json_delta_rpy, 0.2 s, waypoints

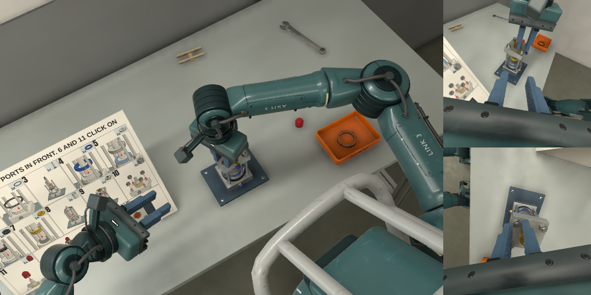R 466 14 169, 1 1 -100, 89 45 1, 18. L 418 180 228, 31 -83 -47, -94 -35 -1, 30. Base. Camera 43 138 1019, 46 -14 -88, -47 -88 -11

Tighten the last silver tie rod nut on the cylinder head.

{"right": {"position": {"x": 0.0, "y": 0.0, "z": -10.0}, "rotation": {"roll": 0.0, "pitch": 0.0, "yaw": 29.5}}, "left": {"position": {"x": 0.0, "y": -0.1, "z": 0.0}}}
